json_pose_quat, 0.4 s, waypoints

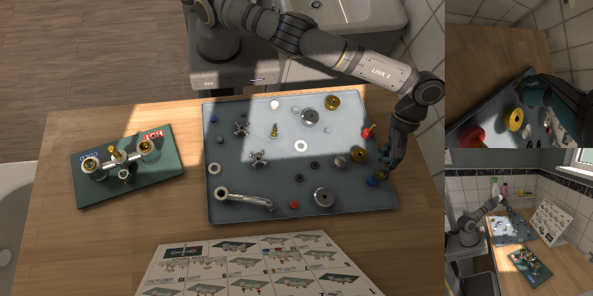R 472 400 871, -14 -37 -92, 97 13 -20, 0, tips 28 66 80, 23 91 102, 5 33 54. Base. Camera 747 -15 1600, -42 0 -91, 7 100 -3
{"arm": {"position": [0.472, 0.400, 0.871], "rotation": [0.070, 0.631, 0.749, -0.191], "gripper": 0.000, "thumb": [0.028, 0.066, 0.080], "index": [0.023, 0.091, 0.102], "middle": [0.005, 0.033, 0.054]}, "base": [0.000, 0.000, 0.000]}

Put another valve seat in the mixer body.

{"arm": {"position": [0.473, 0.400, 0.872], "rotation": [0.070, 0.630, 0.750, -0.190], "thumb": [0.028, 0.066, 0.079], "index": [0.025, 0.093, 0.102]}}
